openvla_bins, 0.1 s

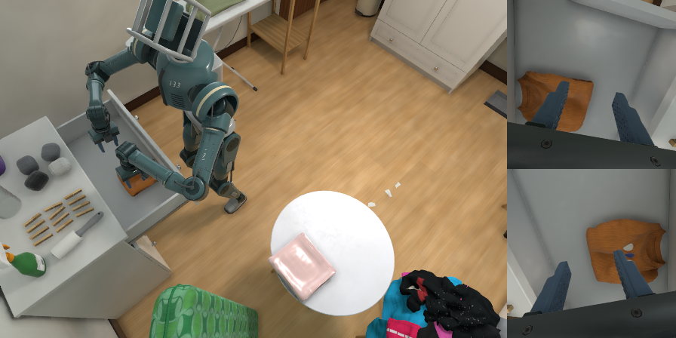R -660 -103 1338, -16 56 81, 73 -48 48, 54. L -506 54 1260, -15 57 81, -74 48 -48, 54. Base. Camera 2134, 2 -47 -88

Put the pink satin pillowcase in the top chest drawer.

128 128 128 128 128 128 125 128 128 128 128 128 128 126 121 133 128
